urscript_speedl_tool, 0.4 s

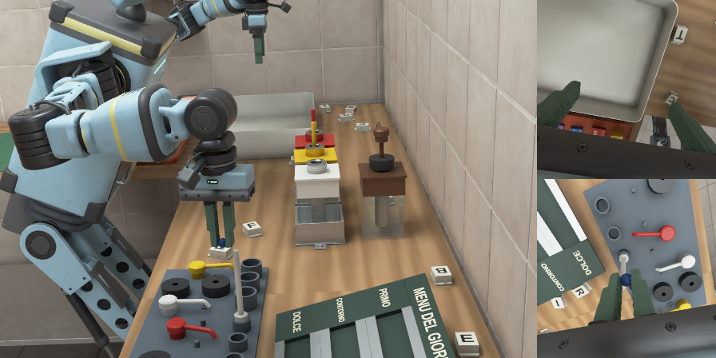R -105 493 1122, 0 100 0, -98 0 21, 13. L -49 393 2197, 0 100 0, -4 0 -100, 110. Base. Camera 684, -2 33 94, 100 6 0

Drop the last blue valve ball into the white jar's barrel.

speedl(in_tool([-0.226, -0.048, -0.011, -0.01, 0.00, -0.90]), a=5) # right
rq_move(255) # right
speedl(in_tool([0.000, 0.000, 0.000, 0.00, 0.00, 0.00]), a=5) # left
rq_move(0) # left
set_base([0.000, 0.000, 0.000])
